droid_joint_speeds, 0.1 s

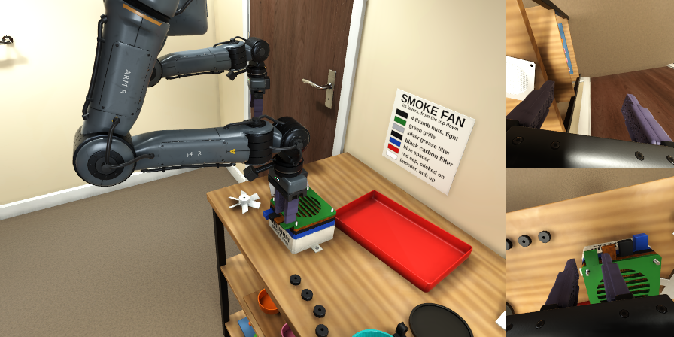R joints -30 8 -13 120 1 -88 -5, 246 -195 934, 1 -1 -100, -33 94 -1, 33. L joints -31 -8 14 129 5 -97 -21, 240 314 991, 0 0 -100, 0 100 0, 94. Torso joints 727. Base. Camera 89 -836 1482, 10 84 -54, 99 -12 0

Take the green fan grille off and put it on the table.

[0.00, 0.00, 0.00, 0.00, 0.00, 0.00, 0.00, 0.64, 0.00, 0.00, 0.00, 0.00, 0.00, 0.00, 0.00, 0.00, 0.000, 0.000, 0.000, 0.00]
